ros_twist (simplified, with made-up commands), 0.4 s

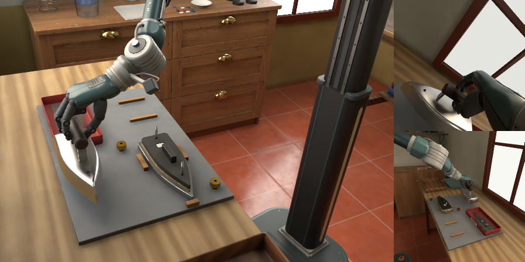R 698 -115 155, 34 -5 -94, 93 -16 34, 21, tips 15 29 124, 23 65 125, 6 65 125, -10 42 56, -22 42 51. Base. Camera 946 622 669, -51 -66 -55, -81 59 5

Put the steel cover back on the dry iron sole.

twist: {linear: {x: -0.132, y: 0.035, z: 0.069}, angular: {x: 0.00, y: 0.00, z: 0.00}}
gripper: {position: 0.007}
thumb: {thumb_x: 0.000, thumb_y: 0.000, thumb_z: 0.000}
index: {index_x: 0.000, index_y: 0.000, index_z: 0.000}
middle: {middle_x: 0.000, middle_y: 0.000, middle_z: 0.000}
ring: {ring_x: 0.000, ring_y: 0.000, ring_z: 0.000}
little: {little_x: 0.000, little_y: 0.000, little_z: 0.000}
cmd_vel: {linear: {x: 0.000, y: 0.000}, angular: {z: 0.000}}
